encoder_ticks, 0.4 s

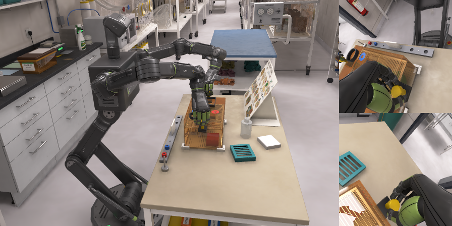R joints 119 29 -121 99 93 -89 133, 496 -180 1000, -6 17 -98, 35 -92 -18, 20, tips 16 30 124, 22 64 125, 4 66 125, -13 60 122, -27 63 109. L joints 99 36 -97 75 124 -89 -89, 496 176 997, 11 13 -99, 61 78 17, 20, tips 16 -30 124, 21 -65 125, 4 -65 125, -12 -62 122, -28 -63 109. Torso joints 410. Base. Camera 608 -1460 1665, -19 88 -44, 98 18 -5
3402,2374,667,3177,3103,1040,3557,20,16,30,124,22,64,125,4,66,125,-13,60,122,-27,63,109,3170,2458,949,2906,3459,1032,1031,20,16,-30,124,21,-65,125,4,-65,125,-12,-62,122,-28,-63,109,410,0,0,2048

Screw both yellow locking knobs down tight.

3371,2308,662,3024,3290,928,3909,6,17,37,122,22,59,124,4,64,124,-13,60,122,-27,64,109,3169,2361,944,2832,3407,832,607,6,16,-38,122,21,-61,124,4,-63,124,-12,-62,122,-28,-63,109,409,0,0,2048
